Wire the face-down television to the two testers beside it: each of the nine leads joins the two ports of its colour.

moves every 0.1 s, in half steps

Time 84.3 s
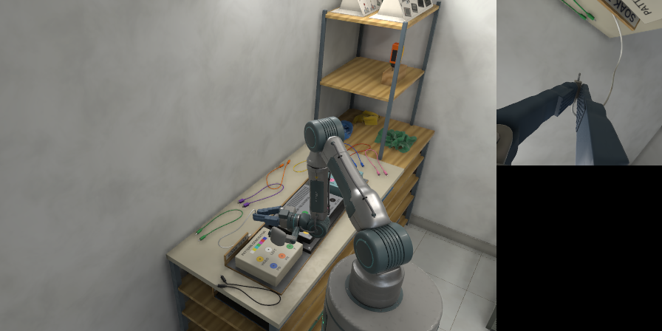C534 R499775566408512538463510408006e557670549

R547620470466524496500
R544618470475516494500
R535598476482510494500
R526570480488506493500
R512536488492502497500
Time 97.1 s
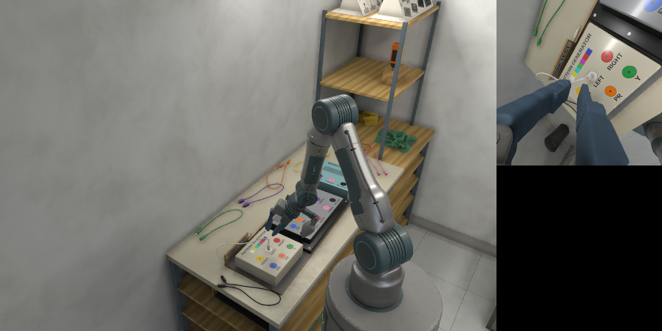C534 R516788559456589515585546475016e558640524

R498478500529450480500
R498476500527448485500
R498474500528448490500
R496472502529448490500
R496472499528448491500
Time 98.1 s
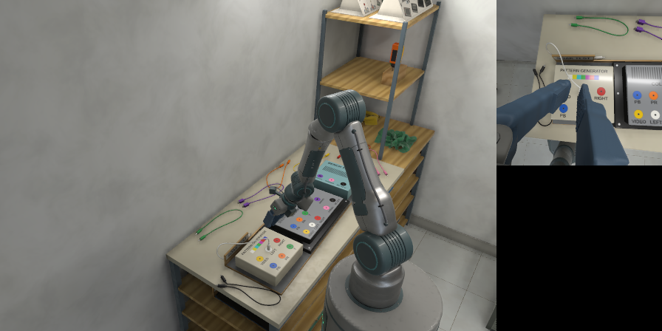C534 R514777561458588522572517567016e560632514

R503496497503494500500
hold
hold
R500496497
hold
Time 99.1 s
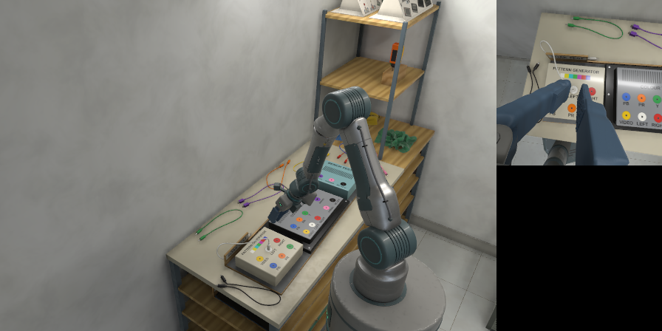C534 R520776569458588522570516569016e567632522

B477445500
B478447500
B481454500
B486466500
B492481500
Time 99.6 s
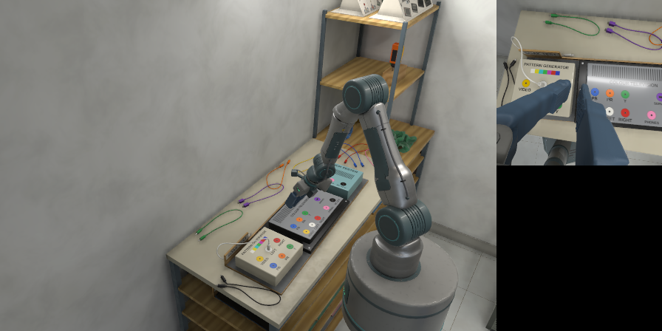C534 R538776590458588521570517569016e584632542

hold
hold
hold
hold
hold
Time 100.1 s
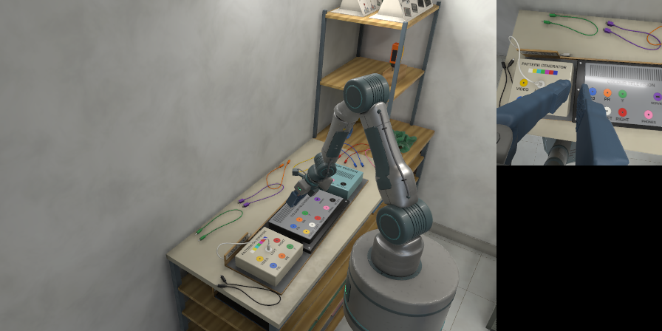C534 R539776590458588522570516569016e585632543

hold
hold
R501498496
hold
hold
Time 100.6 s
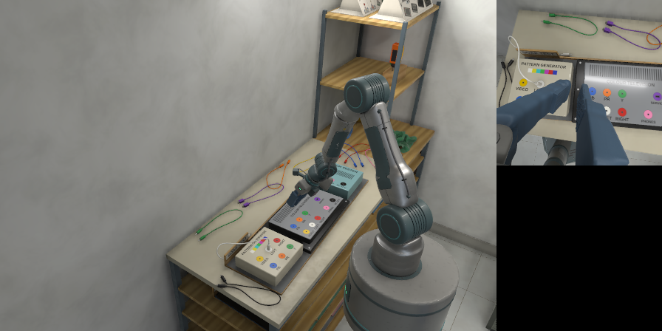C534 R539776591458588522570517569016e585632543

R490500517503494500505
R476504541508486500500
R457514572514472500500
R445524592521460499500
R440536604526452499500
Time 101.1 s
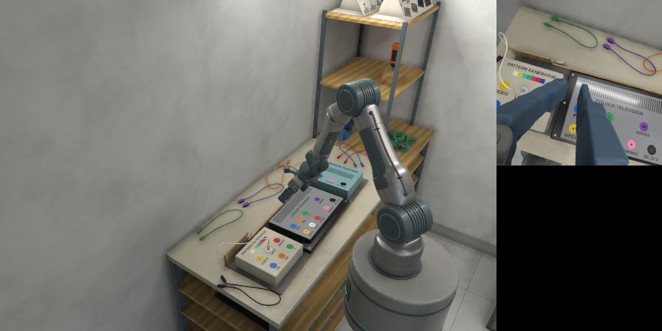C534 R529781606454586521553508584021e582639552

R438544605529450499500
R440552603530448499500
R440558600529448500500
R443566595529448499500
R444568592529448500500
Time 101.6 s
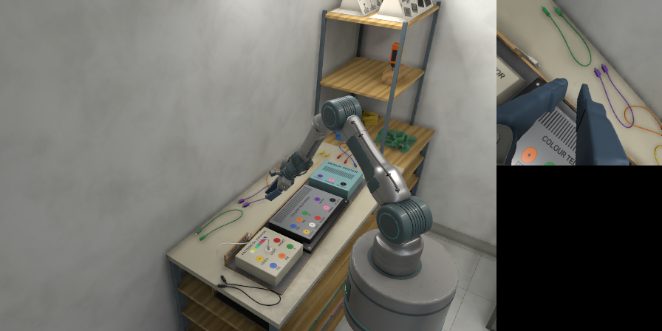C534 R513797632446582518509485598021e574662570

R448568586528450499500
R453566581526454500500
R457564572524460501500
R461562565520466500500
R466560557515476500500
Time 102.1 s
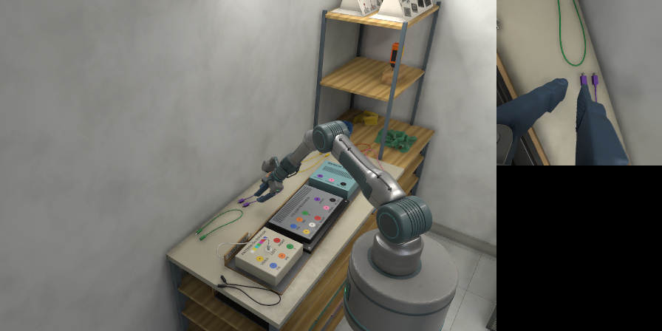C534 R502814651441580511473467591021e570692582

R470556551510486502500
R477544538
R484530526
R492512512
hold
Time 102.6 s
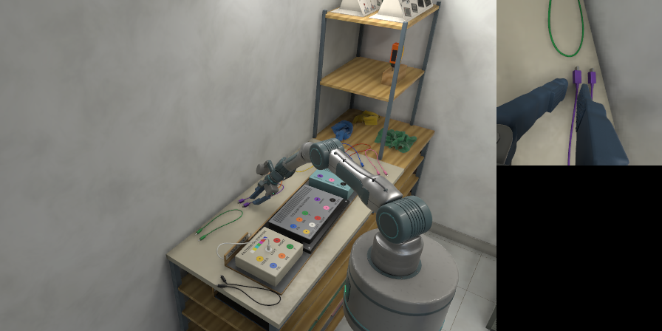C534 R497824659440579511470465589021e569712585

R502496496502500501500
hold
hold
R484500497500500500508
R467504495
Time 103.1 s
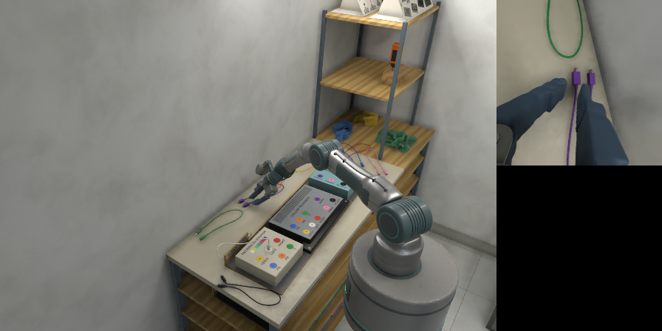C534 R495824659440579511470465588029e569713585

R454512494501498503500
R455516497
R466520497
R479518498
R489516499
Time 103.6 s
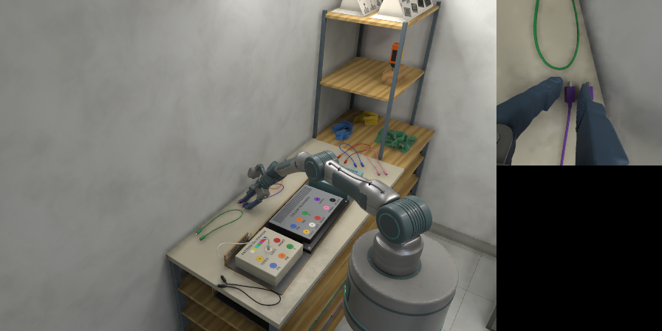C534 R487828659439579511469464588029e565724582

R492516498
R492518498
R492516498502500501471
hold
hold
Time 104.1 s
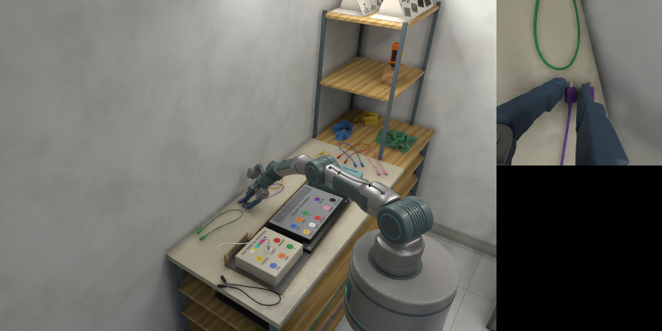C534 R486830659440580509468466589017e565729582

R494512499
hold
hold
R502504496
R508496497
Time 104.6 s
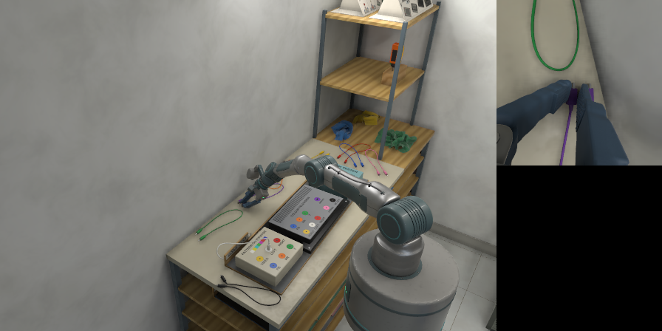C534 R485830659440579510469465588015e565729581

R515486496
R523476493
R522470491
R515478492
R507490495
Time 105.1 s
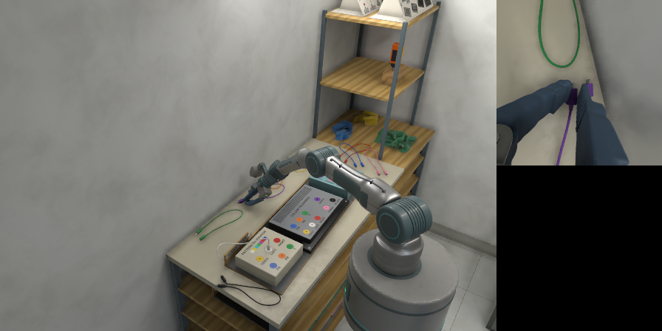C534 R489826658439579511469464588015e566719583

hold
hold
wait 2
R502494496
R503494495
hold
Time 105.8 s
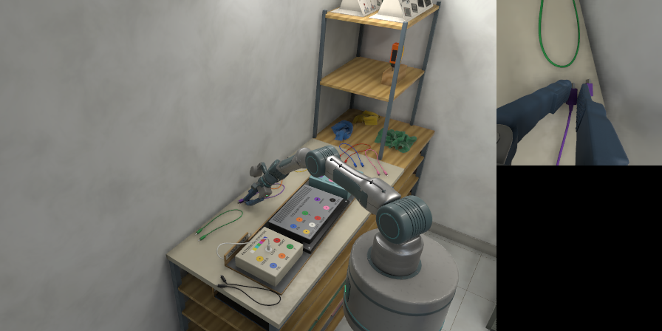C534 R489826658439579511469464588015e566719583

hold
hold
R510494485500492500500
R518490471500482500500
R530482455500466500500
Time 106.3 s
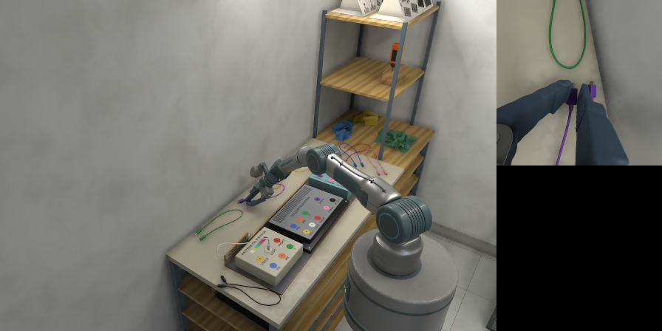C534 R491825655439579506462464585015e566717583

R537480443500454500500
R541488436500450500500
R542504436500450500500
R535516445500460500500
R526520460499474499500
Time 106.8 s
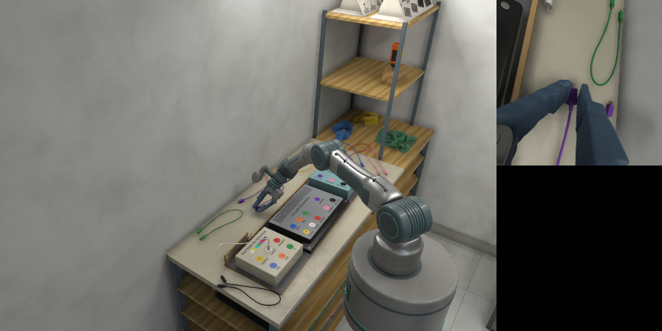C534 R500826641441579483433463564015e571713585

R515512478499488498500
hold
hold
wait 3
R500498497
hold
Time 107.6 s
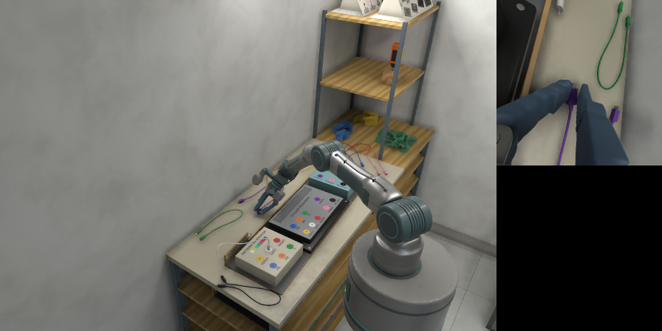C534 R502827640442579481431464562015e571715586

hold
R500496497
hold
R500498497
R502508496
R502516496501500502510
R502514496501500502506
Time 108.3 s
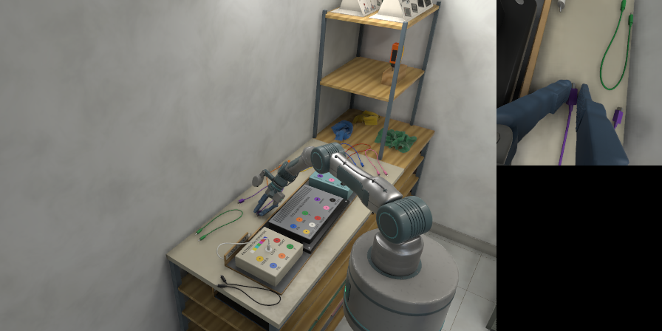C534 R501829640441579481431463562018e571717586

hold
R504506495
R504504495
R510498497
R517486500
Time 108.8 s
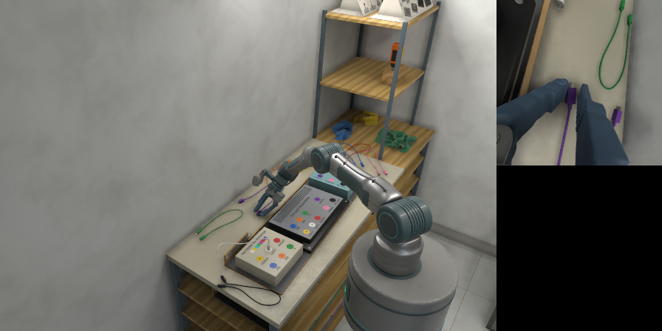C534 R502829640442579481431464562021e571717586

R530468511
R537452521
R540448525
R536454523
R522470514
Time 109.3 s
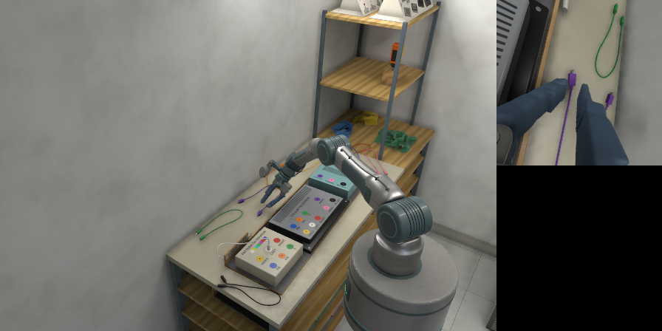C534 R510819646441579481431463562021e576710588

R510486503
hold
hold
B500499500
B498493500
B493481500
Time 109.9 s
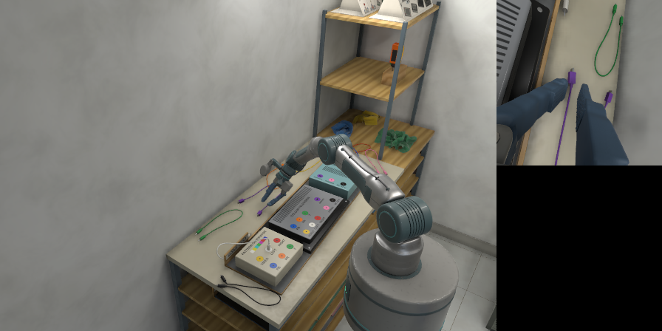C534 R511818647441579481431463562021e577709589

R503498500 B488467500
B484455499
B481446499
B480441499
B479440500
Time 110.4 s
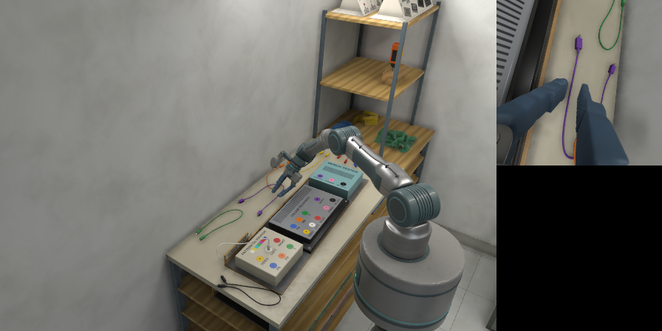C534 R526819667441579481431463562021e592710608

B480444500
B483451500
B487461499
B491473499
B495487500
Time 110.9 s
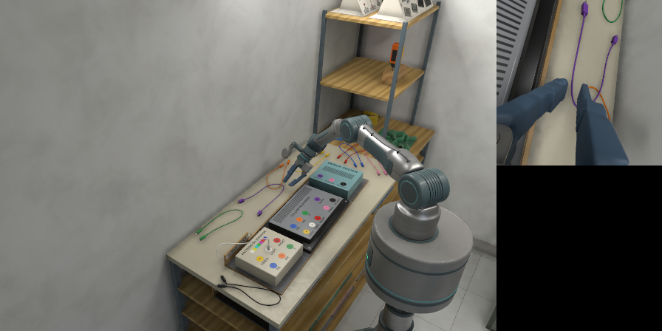C534 R541819686441579481431463562021e607709628

hold
hold
hold
hold
hold
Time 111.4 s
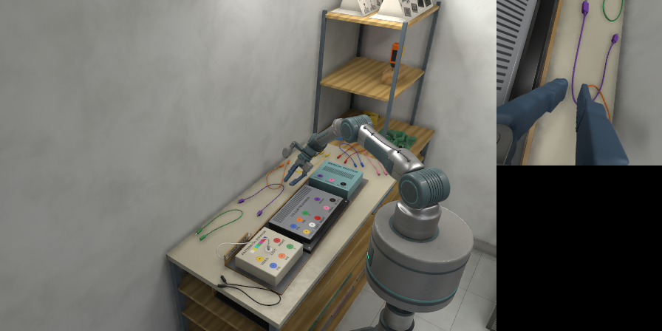C534 R541819687441579481431463562021e607709628

hold
hold
R495496489504492499500
R488496479508480501500
R481496469516466501500
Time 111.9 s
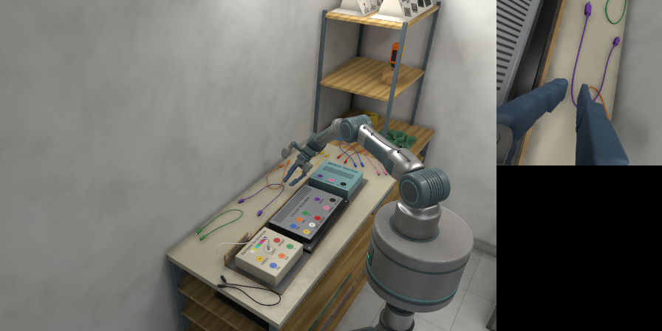C534 R540819685442579480427462557021e606709628

R479496466522456501500
R478492466526448502500
R480494467528444504500
R481494466526444505500
R481492467525444505500
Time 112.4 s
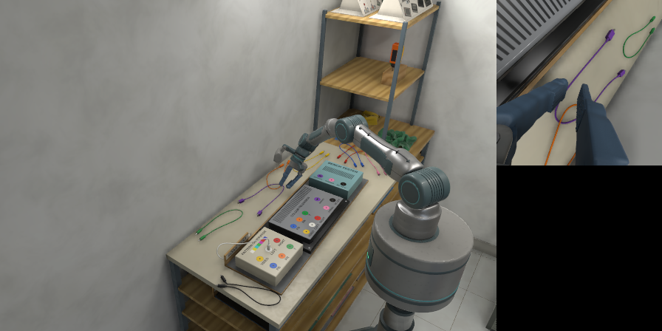C534 R535818677451583473413452511021e600708625

R481490468525444506500
R480490468524442504500
R480490467524442505500
R478490469521442505500
R481490468521442507500
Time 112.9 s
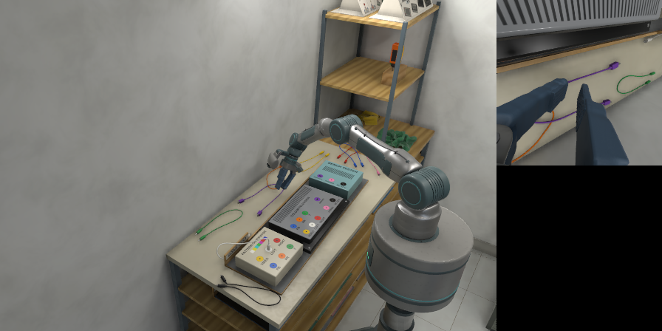C534 R529817670462587469424451457021e594706622

R482490468519442507500
R482488468519442507500
R481488468518442506500
R482488470519442506500
R481490469517442507500
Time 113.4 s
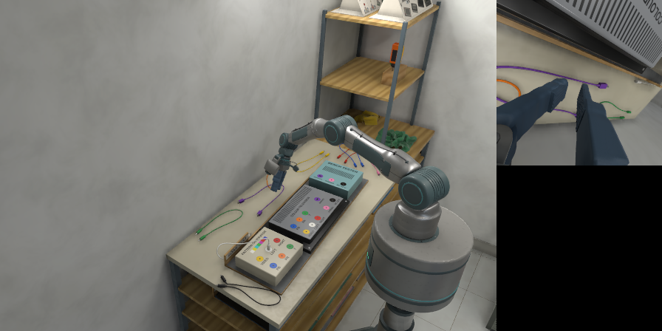C534 R524815662473590467461458418021e587704617

R481490469516440506500
R480492467514440506500
R481494469514440508500
R481496468512440507500
R481498468513440506500
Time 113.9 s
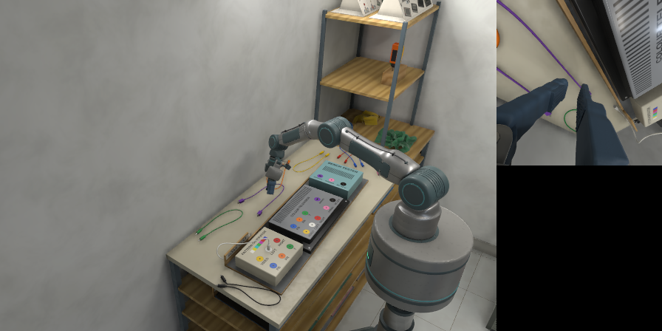C534 R519814655485593467512469406021e581704613

R481498468512440506500
R481500470510440505500
R482502470509440504500
R481504468509438505500
R480504468509440504500
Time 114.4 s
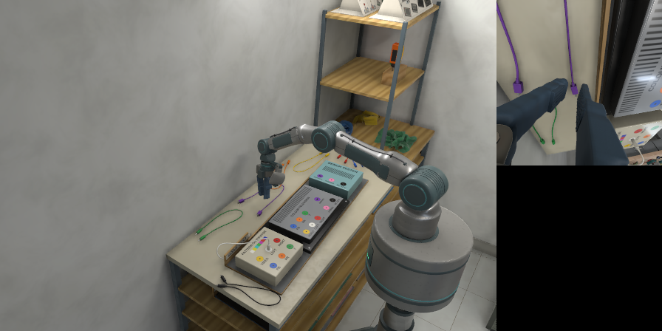C534 R514815648497596471561479424021e574706607

R476508463507444504500
R472510459506450502500
R470512459504462501500
R474512462503476500500
R487508475500490500500
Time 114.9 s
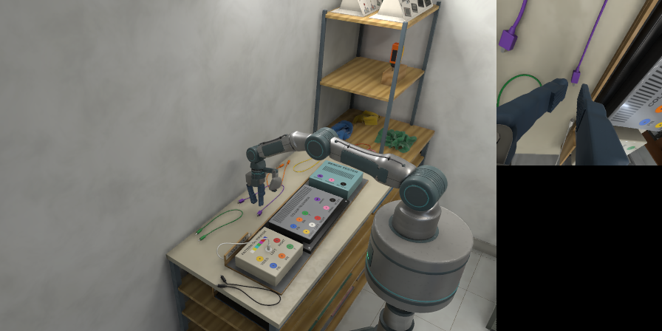C534 R507818639506597475586483452021e567710600

hold
R502496496
hold
R503498498
R509510503
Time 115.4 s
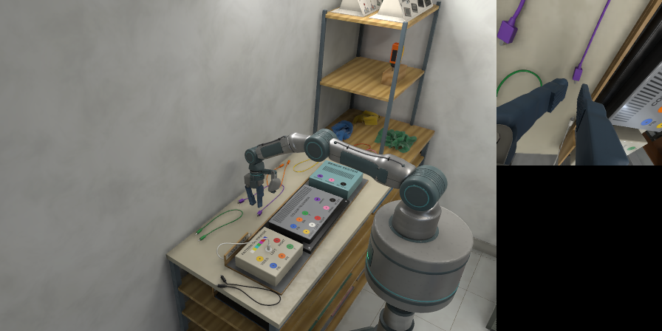C534 R506819638506597475586483453021e566711600

R518524512502500499500
R520538513503500498500
R517544508
R513540498
R509530496
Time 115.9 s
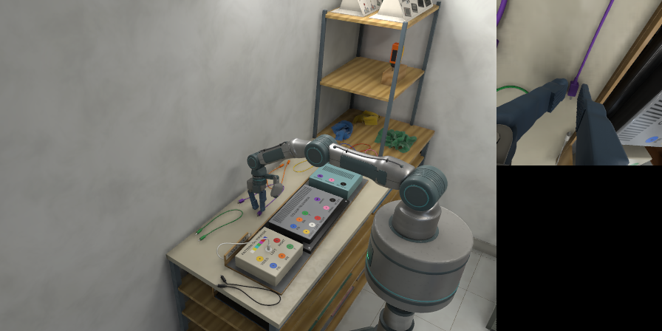C534 R509828641507597476586482453021e568718601

R504520495
R503516493
hold
hold
R502500496501500502479
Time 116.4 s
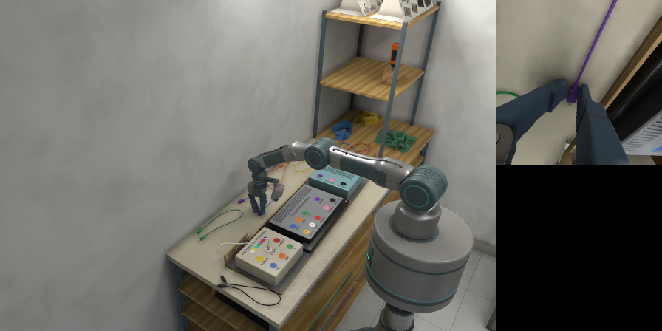C534 R510832640507597477586482452021e568721601

hold
R502500496500500500500
hold
hold
hold
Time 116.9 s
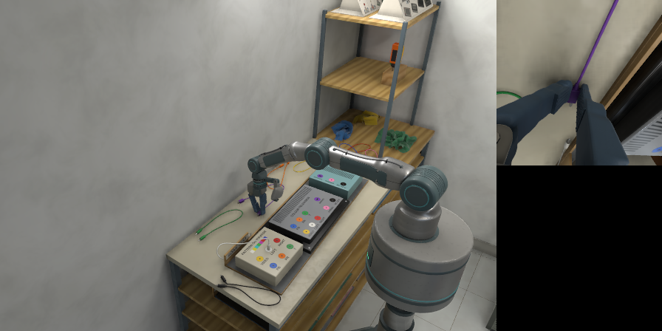C534 R510832640507597477586483452014e568721601

R505494497
R506484498
R507462500
R504438499
R502424496
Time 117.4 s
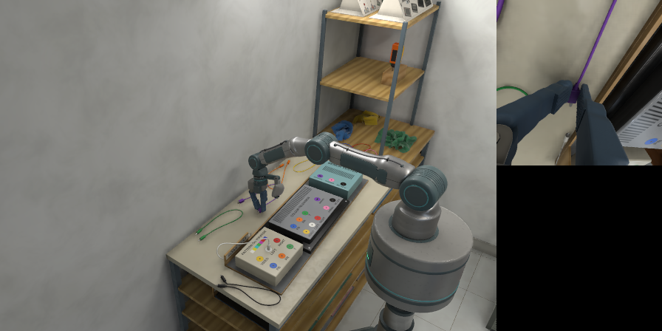C534 R510826641506597477586483452013e568713601

R500424493
R498442494
R499470496
hold
hold
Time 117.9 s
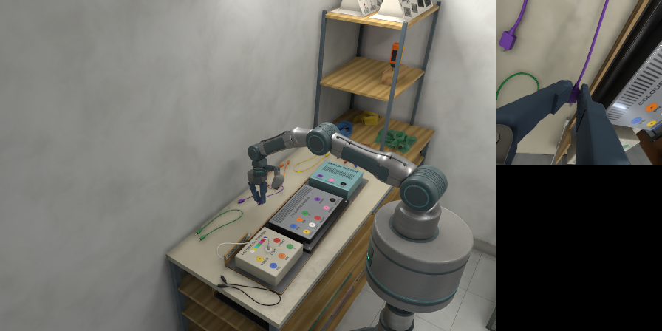C534 R510815640507597477586483452013e568704601

R502496496
R503482498503500501500
R504458499504498502500
R505422504508494502500
R507392507516488502500
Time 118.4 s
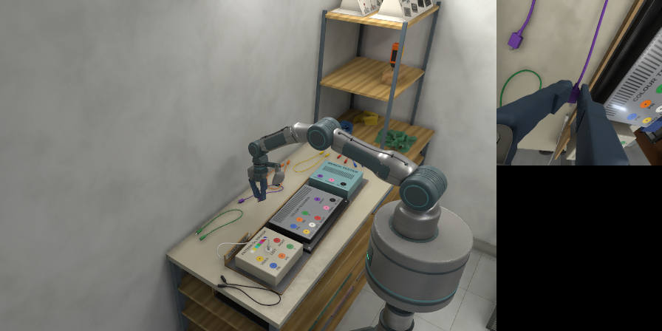C534 R510808641506598479587485454013e569696600

R506368510521484503500
R509360511524482505500
R509356513525482505500
R509356514527482505500
R510356513528480504500
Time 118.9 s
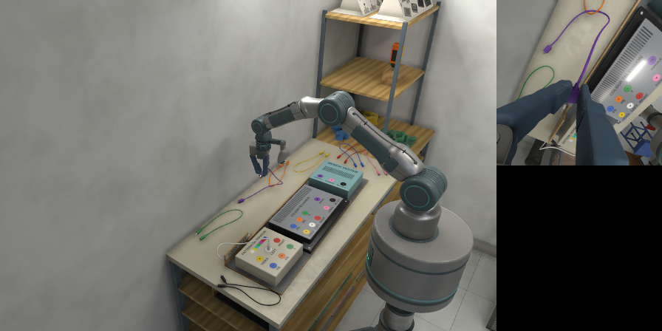C534 R512773645502600501594498466013e576664590

R509358514527480505500
R509358514527480506500
R511356516526482505500
R512356516526482506500
R511356516526482505500
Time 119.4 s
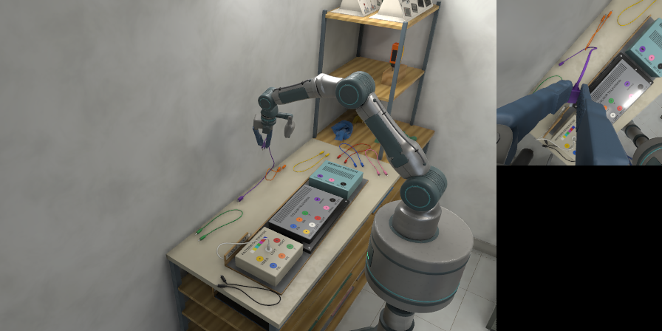C534 R514737649495597524598509483013e588643577

R513358518527482505500
R513356520527482504500
R514358523527480505500
R516358525527480506500
R523362531528482507500
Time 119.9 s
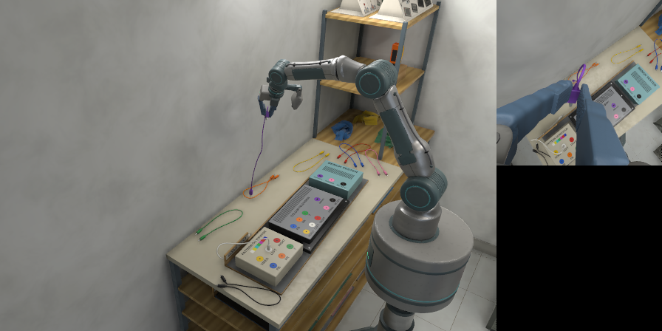C534 R517702655484589544599516504013e601630568

R528368540528482506500
R541390555526482505500
R554422577524484505500
R566460594520488504500
R573492601514492504500
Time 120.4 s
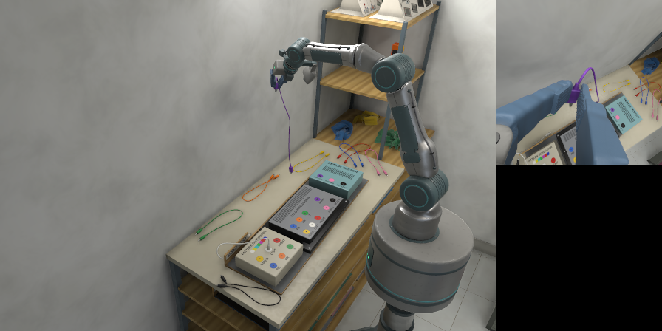C534 R528678672472577558596518522013e612625566

R567512590
R554520569504498501500
R534514540
hold
hold
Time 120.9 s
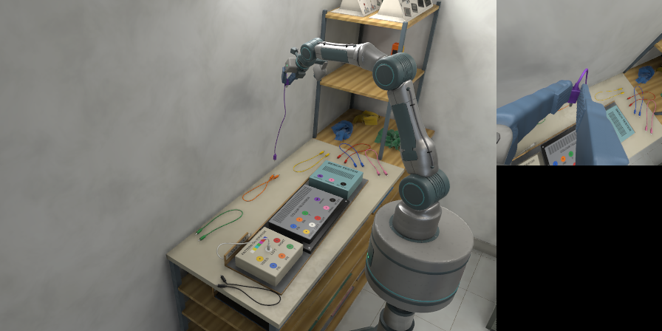C534 R539682688470575559595518525013e615627573

hold
hold
hold
hold
R503496496
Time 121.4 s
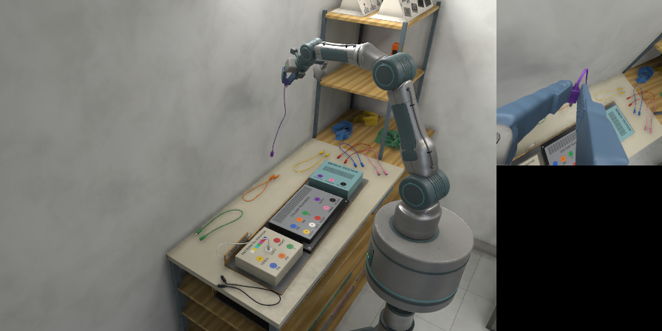C534 R539682688471575559595518524013e615627573

hold
hold
hold
hold
hold
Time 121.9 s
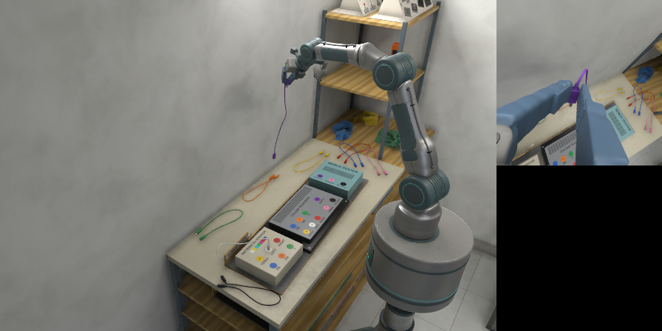C534 R539682688471575559595518524013e615627573

hold
hold
hold
hold
hold
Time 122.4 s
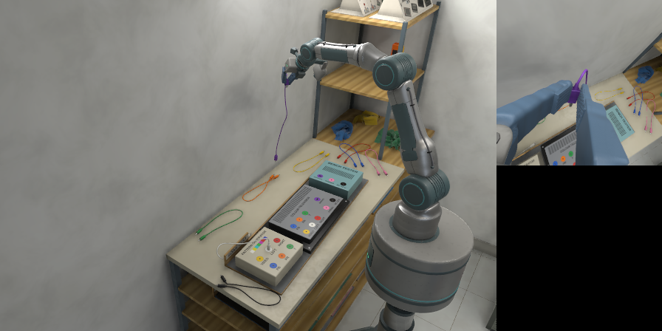C534 R539682688471575559595518524013e615627573

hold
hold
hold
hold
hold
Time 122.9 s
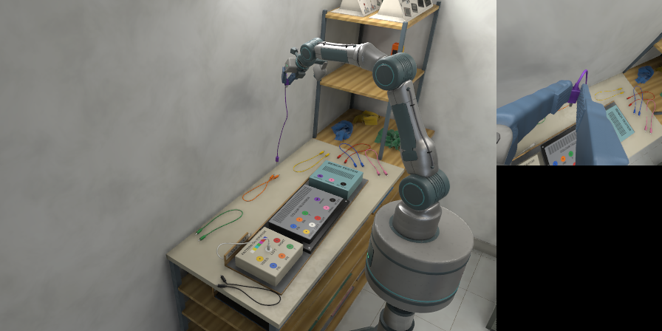C534 R539682688471575559595518524013e615627573

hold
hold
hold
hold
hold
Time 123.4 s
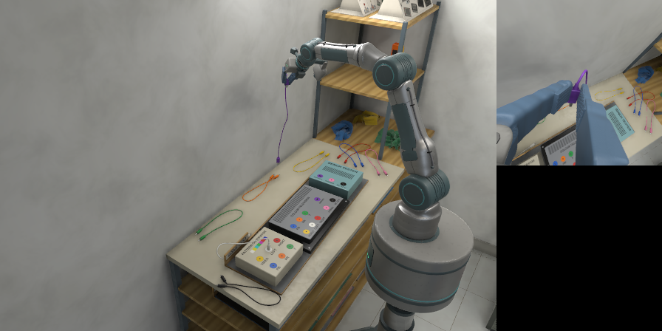C534 R539682688471575559595518524013e615627573

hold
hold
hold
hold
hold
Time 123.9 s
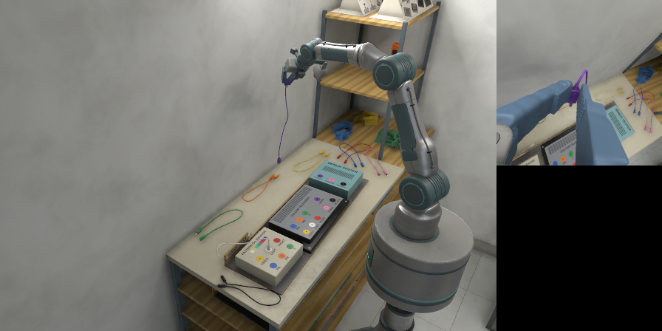C534 R539682688471575559595518524013e615627573

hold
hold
E512500
E538500
E571500
